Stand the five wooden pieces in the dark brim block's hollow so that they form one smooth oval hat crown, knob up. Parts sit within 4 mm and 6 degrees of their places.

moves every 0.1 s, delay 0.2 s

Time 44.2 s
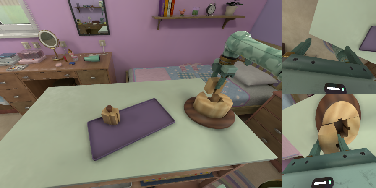C540 R599585375500600500502500400049e612537305 L363565294500600499594500535110e365525223

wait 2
R500504499
R500509499
R500511499
R500512499
R500515499
R500519500
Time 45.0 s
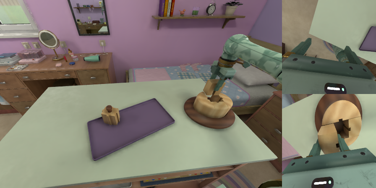C540 R599589375500600500502500400049e612539304 L363565294500600499594500535110e365525223

R500523500
R500526499
R500524499
R500519500
R500514500
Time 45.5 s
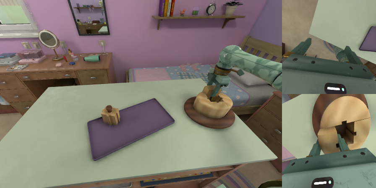C540 R599602375500600499502499400049e612542304 L363565294500600499594500535110e365525223

R500510499
R500507499
R500505499
hold
hold
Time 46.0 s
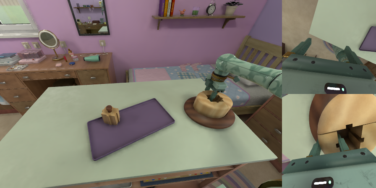C540 R599608375500600500502500400049e611544305 L363565294500600499594500535110e365525223

R500499500
hold
hold
hold
R500500499500500500517
hold
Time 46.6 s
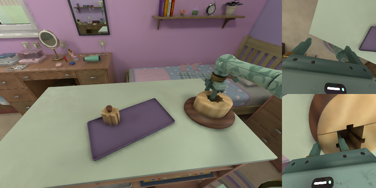C540 R599608375500600500502500400049e611544305 L363565294500600499594500535110e365525223

hold
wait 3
R500499500
R500494500
R500487500
R500475499
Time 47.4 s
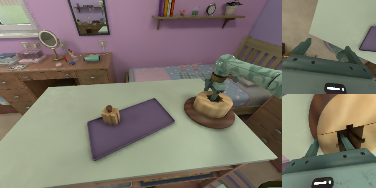C540 R599608375500600499502499400066e611544305 L363565294500600499594500535110e365525223

R499464499
R485466496
R466474493
R454484490
R449490489
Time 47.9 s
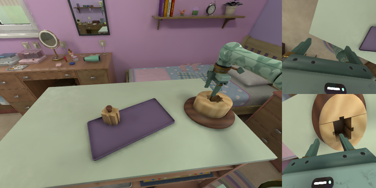C540 R592593373501600500502500400066e612540304 L363565294500600499594500535110e365525224

R448495488
R448496488
R447497488499499501500
R447498488e483496515
R448498488500499500500
